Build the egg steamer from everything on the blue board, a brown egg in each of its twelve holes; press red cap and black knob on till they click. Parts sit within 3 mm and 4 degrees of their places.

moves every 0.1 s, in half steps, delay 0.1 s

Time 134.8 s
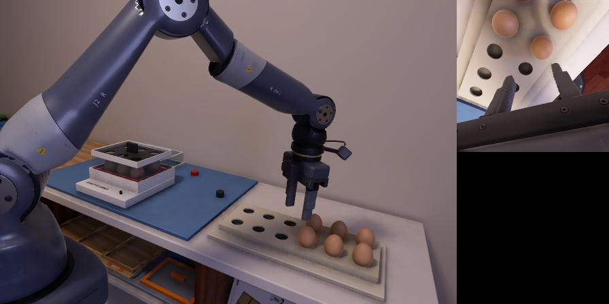C517 R547581401499600501536501407057e479483374

R511510493
R501502498
hold
hold
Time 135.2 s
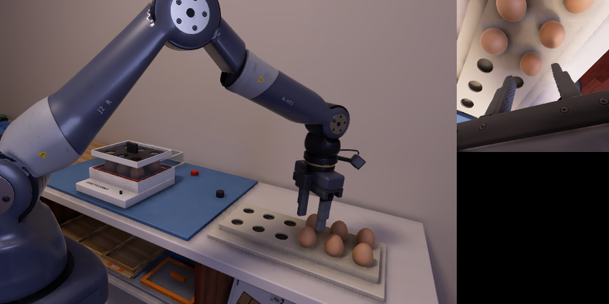C517 R549583399500600500537501407057e480484374

hold
hold
R499498502
R496498502
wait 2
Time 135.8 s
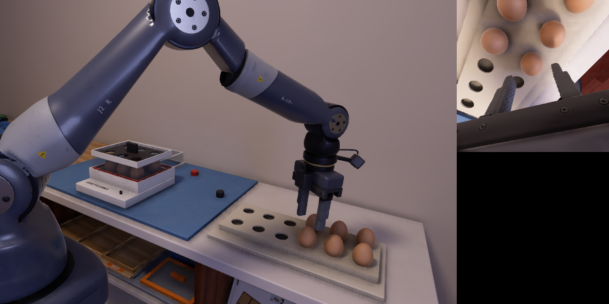C517 R549583400500600500536500407057e480484374

hold
R500514500
R501532503
R499548502
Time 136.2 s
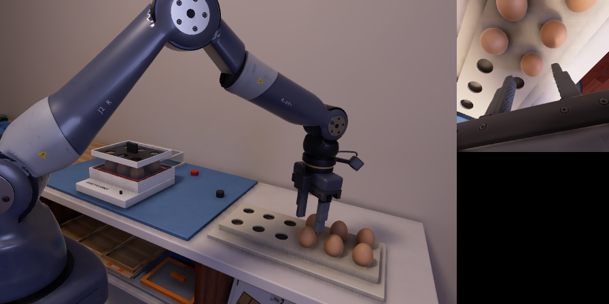C517 R549586400500600500536500407057e481484375

R498556499
R498546499
R498528499
R498512499
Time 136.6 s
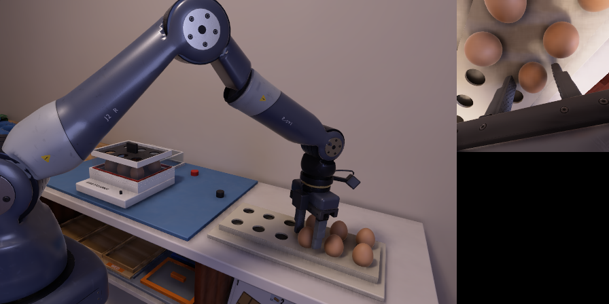C517 R549596400500600500536500407057e485490376

hold
hold
R498498499500500500480
hold
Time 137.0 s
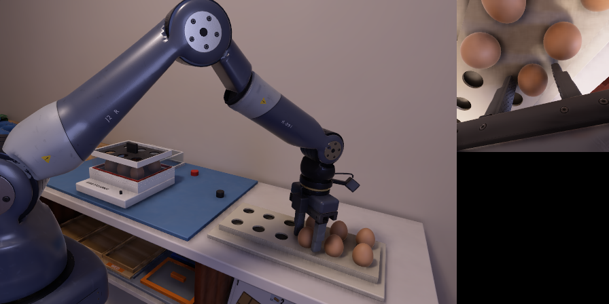C517 R549597400500600500536500407057e485490376

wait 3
R498498499500500500494
hold
hold
R498486499
R495470501
